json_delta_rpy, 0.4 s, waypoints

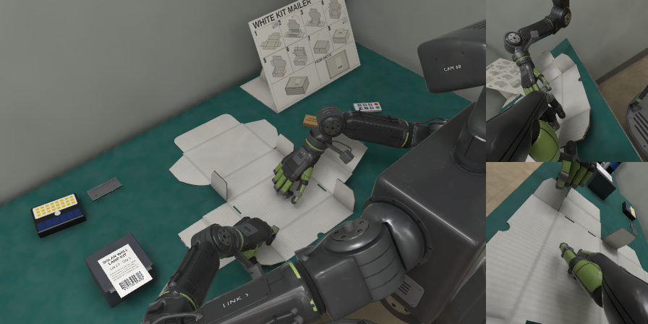R 411 -87 6, -3 -15 -99, 25 96 -15, 0, tips 64 96 80, 23 81 105, 5 82 110, -13 78 106, -31 68 91. L 318 146 33, 2 -20 -98, -10 97 -21, 25, tips 16 -18 107, 17 -72 108, 6 -44 74, -10 -40 66, -21 -39 60. Base. Camera -129 599 989, 53 -46 -71, -66 -75 0

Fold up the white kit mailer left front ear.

{"right": {"position": {"x": -2.7, "y": -1.0, "z": -10.1}, "rotation": {"roll": -1.6, "pitch": 1.4, "yaw": 0.0}, "thumb": {"thumb_x": 0.4, "thumb_y": 0.6, "thumb_z": 0.0}, "middle": {"middle_x": -0.8, "middle_y": 17.7, "middle_z": 5.1}, "ring": {"ring_x": 0.0, "ring_y": -0.1, "ring_z": 0.0}, "little": {"little_x": 0.0, "little_y": -0.1, "little_z": 0.0}}, "left": {"position": {"x": 1.0, "y": -14.1, "z": 30.0}, "rotation": {"roll": -3.4, "pitch": 0.0, "yaw": 0.0}, "grip": 0.19, "thumb": {"thumb_x": 0.2, "thumb_y": -7.1, "thumb_z": -3.3}, "index": {"index_x": 0.0, "index_y": -0.1, "index_z": 0.0}, "middle": {"middle_x": 0.0, "middle_y": 0.1, "middle_z": -0.8}, "ring": {"ring_x": -0.1, "ring_y": 0.1, "ring_z": -0.9}, "little": {"little_x": 0.6, "little_y": -0.1, "little_z": -0.6}}, "base": {"forward": 0.0, "left": -0.1, "turn_left": 0.0}}
